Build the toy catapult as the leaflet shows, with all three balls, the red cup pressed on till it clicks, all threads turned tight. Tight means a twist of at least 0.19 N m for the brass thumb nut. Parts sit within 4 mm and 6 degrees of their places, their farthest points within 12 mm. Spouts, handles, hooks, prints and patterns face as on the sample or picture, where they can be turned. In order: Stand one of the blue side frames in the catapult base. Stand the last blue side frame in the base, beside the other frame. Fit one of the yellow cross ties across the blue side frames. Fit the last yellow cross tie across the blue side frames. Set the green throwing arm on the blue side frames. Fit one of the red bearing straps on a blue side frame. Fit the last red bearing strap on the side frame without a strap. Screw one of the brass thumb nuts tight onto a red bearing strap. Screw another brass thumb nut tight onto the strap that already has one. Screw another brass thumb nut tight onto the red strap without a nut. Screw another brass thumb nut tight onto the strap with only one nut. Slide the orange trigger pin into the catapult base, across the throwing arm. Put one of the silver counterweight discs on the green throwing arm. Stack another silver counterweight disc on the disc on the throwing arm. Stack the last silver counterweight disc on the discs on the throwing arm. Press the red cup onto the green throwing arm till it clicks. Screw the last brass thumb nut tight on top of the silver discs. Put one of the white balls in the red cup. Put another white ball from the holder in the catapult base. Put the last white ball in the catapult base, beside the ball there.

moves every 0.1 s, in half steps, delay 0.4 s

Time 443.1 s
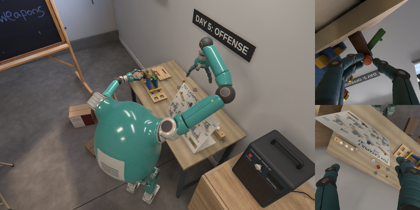C548 R568691478500600500412500547126t500425646i512574647m488574647e585663412 L465777596590498543461450577020t500520645i512484646m488483646e397765498

Lt500503500i500494501m500496500
Lt500507500i500488501m500491500
L500500500t500507500i500486501m500491500
L499500498i500487501
L497500499i500490501
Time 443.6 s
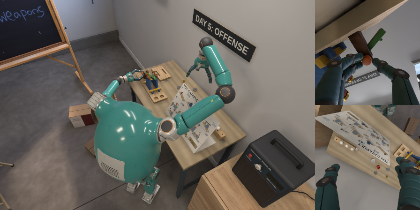C548 R568691478500600500412500547126t500425646i512574647m488574647e585663412 L465777595590498543462450577020t500519645i512482646m488483646e396765498

L486500494499500503500t500501500i500501500
L474498488496500506500i500505500
L473494487492500515500i500506500
L479490490487502527500
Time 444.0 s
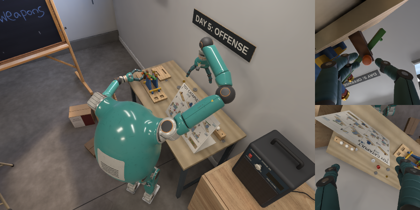C548 R568691478500600500412500547126t500425646i512574647m488574647e585663412 L465777595590498543462450577038t500526645i512469647m488474646e396765498

L487486493485502532500
L493486495483500533500
L493488495483500533500
L494486496484502535500
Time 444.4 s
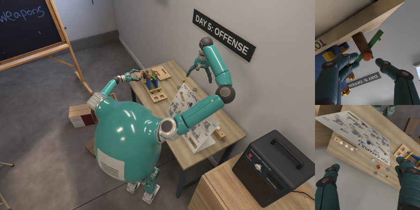C548 R568691478500600500412500547126t500425646i512574647m488574647e585663412 L460776593590507543466450579037t500527645i512472647m488474646e389764496

L494486496484502535500
L494486496483500533500e487432531
L494486496483500533500
L496486497483500533500
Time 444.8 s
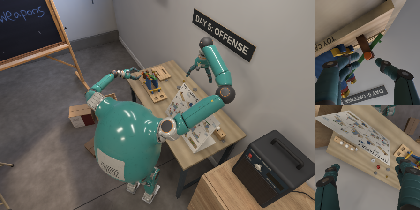C548 R568691478500600500412500547126t500425646i512574647m488574647e585663412 L458774592585534540479453585036t500527645i512473647m488474646e376752500

L497482499484500535500
L499484498484500535500
L500484500483500533500
L501484502483500533500
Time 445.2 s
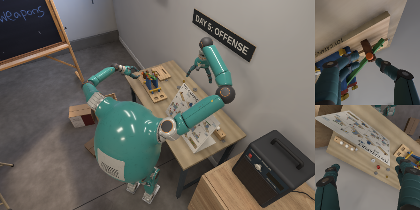C548 R568692478500600500412500547126t500425646i512574647m488574647e585663412 L456772591573559535490459591036t500527645i512473647m488474646e373737507

L503482501484502535500
L503482501484502535500
L503484501484500535500
L503484501484500535500
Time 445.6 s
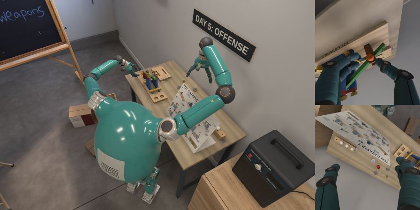C548 R568691478500600500412500547126t500425646i512574647m488574647e585663412 L455769591555579526498469595036t500527645i512473647m488474646e378726514

L502482499485500532500
L503482496485502532500
L504482478489510528500
L511478454495518521500
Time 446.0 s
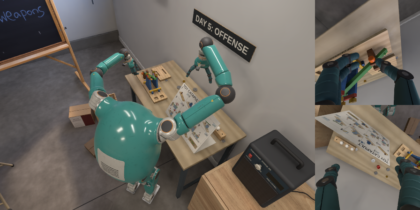C548 R568691478500600500412500547126t500425646i512574647m488574647e585663412 L455765591533593516505482598036t500527645i512473647m488474646e391718520

L512478431499526512500
L518478415504534503500
L518478408504536500500
L518478408504536498500
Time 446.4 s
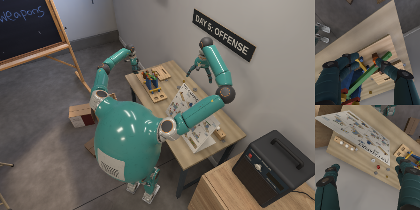C548 R568692478500600500412500547126t500425646i512574647m488574647e585663412 L456761587513599506513493599036t500527645i512473647m488474646e404712524

L519480410504536498500
L520482411505538497500
L524492419505538497500
L528504432504536498500
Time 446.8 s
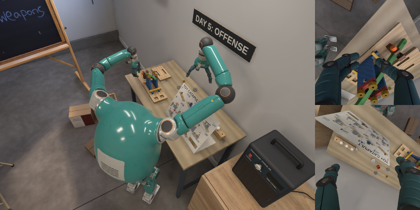C548 R568691478500600500412500547126t500425646i512574647m488574647e585663412 L459756569510599506537490593036t500527645i512473647m488474646e395710522

L536520451504536498500
L541536466506536499500
L546554481506536499500
L553568494506534499500
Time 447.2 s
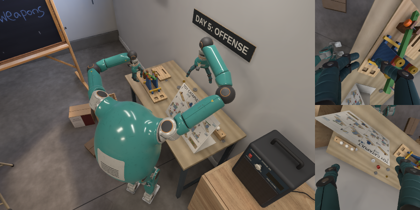C548 R568691478500600500412500547126t500425646i512574647m488574647e585663412 L464754551513599508561486578036t500527645i512473647m488474646e388709520

L552576501506532499500
L545574500506528499500
L527562500504518498500
L510542502
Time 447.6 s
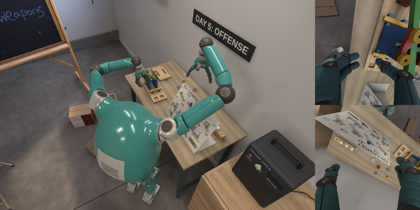C548 R568691478500600500412500547126t500425646i512574647m488574647e585663412 L474763545516598508579483558036t500527645i512473647m488474646e392713521

L503522501502502499500
L500508500
hold
hold
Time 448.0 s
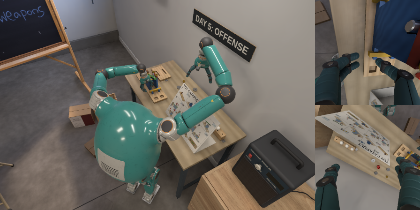C548 R568691478500600500412500547126t500425646i512574647m488574647e585663412 L482778545517598508588481543036t500527645i512473647m488474646e399722522

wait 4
L498500501
hold
hold
hold
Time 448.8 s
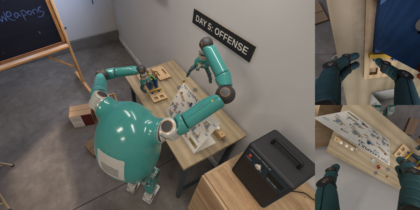C548 R568691478500600500412500547126t500425646i512574647m488574647e585663412 L482779545518598509588480543036t500527645i512473647m488474646e399723521

L500510500i500501500
L500520500t500497499i500504499m500503499
L500522500t500498500i500504500m500503500
L501518502i500502500m500501500
L502516499t500495499i500504499m500504499
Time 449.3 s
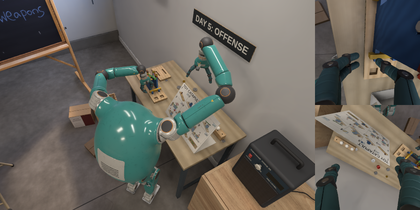C548 R568691478500600500412500547126t500425646i512574647m488574647e585663412 L481779545518598509588480543036t500527645i512473647m488474646e399723521

L502514499501500502500t500500501i500501500m500500501
L499516498t500497500i500504499m500503500
L498518496t500494499i500506499m500505499
L496520497t500492498i500507498m500507498
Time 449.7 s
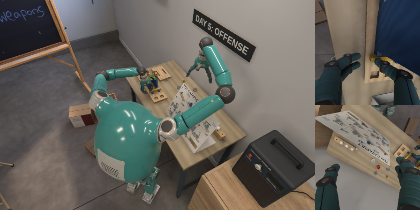C548 R568691478500600500412500547126t500425646i512574647m488574647e585663412 L481784545518598509588480543031t500525645i512476647m488476646e399725521

Lt500502502i500497501m500498501
L496518496497500504500
hold
Lt500503502
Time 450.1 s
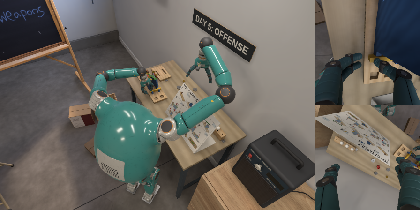C548 R568691478500600500412500547126t500425646i512574647m488574647e585663412 L482784545519598510588479543024t500522644i512481645m488480646e399726521

hold
L499516498t500502502
hold
L499512498t500503503
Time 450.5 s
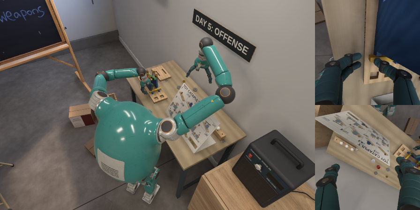C548 R567692478500600500412500547126t500425646i512574647m488574647e585663412 L482784545519598511588478543029t500523645i512478647m488477647e398726521

L499500498
L498484496
L504460489
L507442479t500499499
L515448450t500498498
L527464428
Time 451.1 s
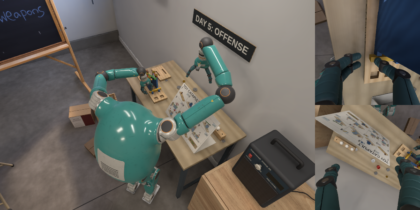C548 R568692478500600500412500547126t500425646i512574647m488574647e585663412 L481784545518598510588479543031t500525647i512478647m488477647e398726521

L550470430
L571476446
L585486477
L586496506
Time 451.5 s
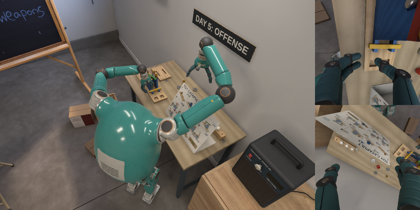C548 R568691478500600500412500547126t500425646i512574647m488574647e585663412 L484773537518598510588480543030t500525646i512478647m488477647e399721522

L569500517
L545500513
L520500508
hold
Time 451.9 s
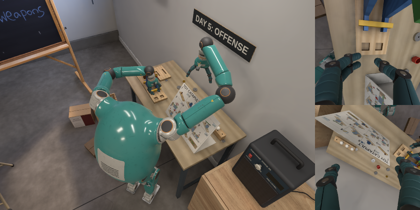C548 R568691478500600500412500547126t500425646i512574647m488574647e585663412 L500769528517598509588480543030t500524646i512478647m488477647e413721523

L500502500
hold
hold
hold
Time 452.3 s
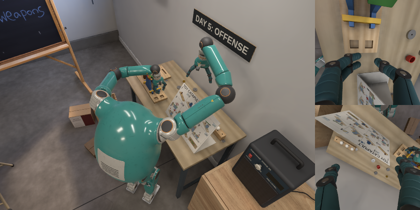C548 R568691478500600500412500547126t500425646i512574647m488574647e585663412 L508768531517598509588481543030t500524646i512478647m488477647e424720523

B501502496
B506507485
B512514470
B518521455
B522526444
B526530436
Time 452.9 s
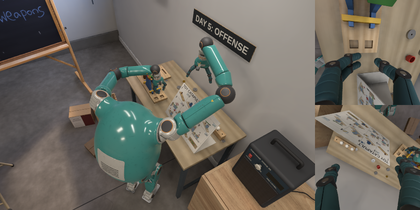C548 R568691478500600500412500547126t500425646i512574647m488574647e585663412 L508769531517598509588480543030t500524646i512478647m488477647e424721523

B527531433
B527530434
B525528439
B521524448
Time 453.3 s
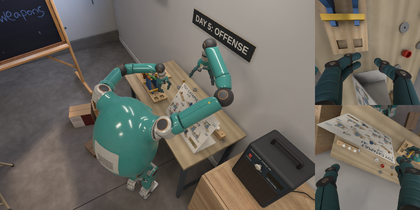C548 R572691474500600500418500558126t500425646i512574647m488574647e581663407 L520769534518598507593480531030t500524646i512478647m488477647e435721537

B514517462
B508510477
hold
hold
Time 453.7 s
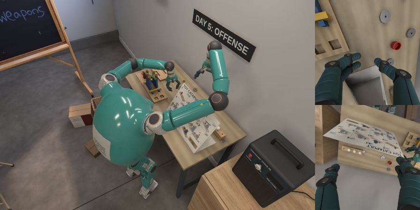C548 R578691468500600500431500573126t500425646i512574647m488574647e573663400 L538769537519598503597480513030t500524646i512478647m488477647e456721557

hold
hold
hold
hold
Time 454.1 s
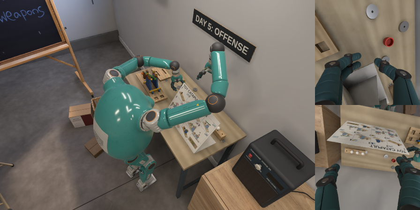C548 R580691465500600500437500578126t500425646i512574647m488574647e570663397 L546769537520598502598480505030t500524646i512478647m488477647e465721563

hold
L504506517497492503500t500501500i500498500m500499500
L509514536496484507500t500509500i500490500m500491500
L514524561494472510500
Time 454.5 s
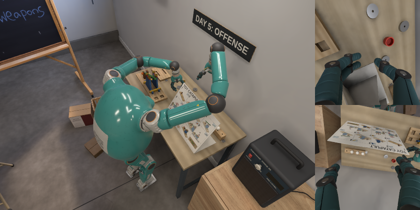C548 R580691465500600500437500578126t500425646i512574647m488574647e570663397 L545769537520598502598480505030t500524646i512478647m488477647e465721562

L520530582494464513500
L522534597494458516500
L524536599496456517500
L520542588498460514500
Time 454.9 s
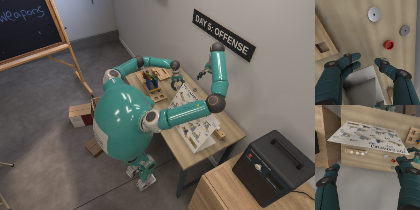C548 R579691465500600500437500578126t500425646i512574647m488574647e570663398 L546770541517599501598483511034t500527646i512475647m488475647e465721562

L516544571501466511500
L509542545500480506500
L504538519500492503500
L500526506502498501500
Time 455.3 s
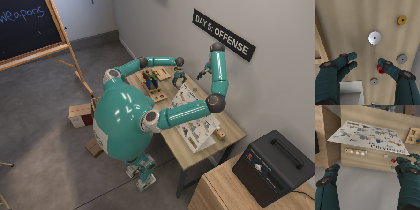C548 R580691465500600500437500578126t500425646i512574647m488574647e570663398 L550777560505600500591495540048t500533646i512468647m488468647e473721557

hold
hold
hold
L500510500
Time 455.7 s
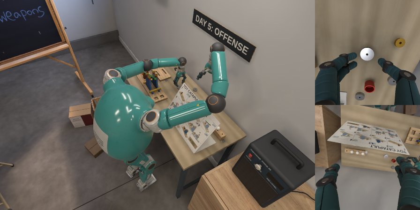C548 R580691465500600500437500578126t500425646i512574647m488574647e570663398 L552786571499600499584501555048t500533646i512468647m488468647e481722550

L500520500
L500528497
L501528498
L501524498
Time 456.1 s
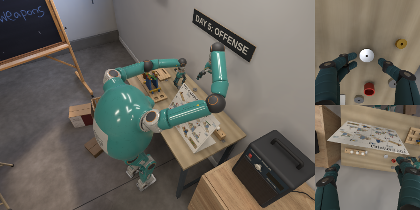C548 R580691465500600500437500578126t500425646i512574647m488574647e570663398 L552787571499600500584501555048t500533646i512468647m488468647e481722550

L500520500
hold
L500504500
Lt500501500
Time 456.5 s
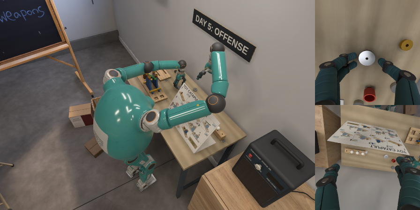C548 R580691465500600500437500578126t500425646i512574647m488574647e570663398 L552792570499600500584501555048t500533646i512468647m488468647e482725548

Lm500499500
Lt500496500i500504500m500505500
Lt500495500i500505500
L500504500500500500500i500505500m500505500
Lt500495500i500505500m500505500
Lt500495500i500505500m500505500
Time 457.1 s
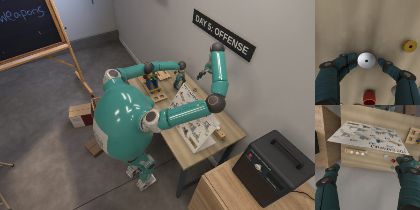C548 R580691465500600500437500578126t500425646i512574647m488574647e570663398 L552795571500600500584500555048t500533645i512468647m488468647e482726547

Lt500495500i500505500m500506500
Lt500499500i500501500m500502500
Lt500494499i500504499m500504499
Lt500489497i500508498m500508498
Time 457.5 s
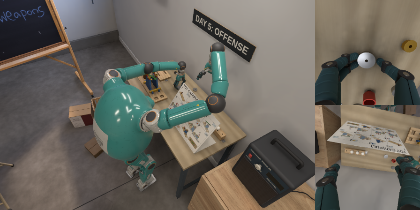C548 R580691465500600500437500578126t500425646i512574647m488574647e570663398 L552795571500600500584500555040t500529646i512472647m488472647e482726547

Lt500484495i500511497m500511497
Lt500485495
Li500511497m500512497
hold
L500502500
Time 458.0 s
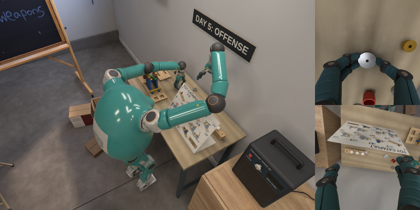C548 R580692465500600500437500578126t500425646i512574647m488574647e570663398 L552795571500600500584500555035t500527646i512475647m488475647e482726547

L500492500
L497478500
L493452499498498499500
L483432499497498497500
L463422497493498496500
L439418495487496494500
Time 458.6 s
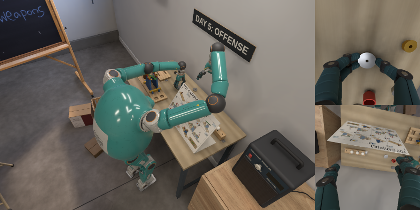C548 R580692465500600500437500578126t500425646i512574647m488574647e570663398 L552794570499600500584501555034t500526645i512475646m488475647e482726547

L426416495484496494500
L423414495484496494500
L426414492484496494500
L426416492484494494500
